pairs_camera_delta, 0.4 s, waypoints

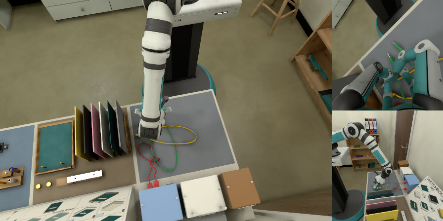R -55 13 946, 0 -19 98, 6 98 19, 30, tips 0 21 118, 26 -8 108, 14 20 148, -14 20 148, -26 -9 108. Base. Camera 927, -4 -40 -91

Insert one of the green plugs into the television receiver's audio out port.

position x=+0 y=+8 z=+21 rotation rx=-0.3 ry=+0.2 rz=-1.2 grip=-5 thumb thumb_x=+0 thumb_y=+0 thumb_z=+0 index index_x=+0 index_y=+0 index_z=+0 middle middle_x=-2 middle_y=-3 middle_z=-1 ring ring_x=+2 ring_y=-3 ring_z=-1 little little_x=+0 little_y=+0 little_z=+0
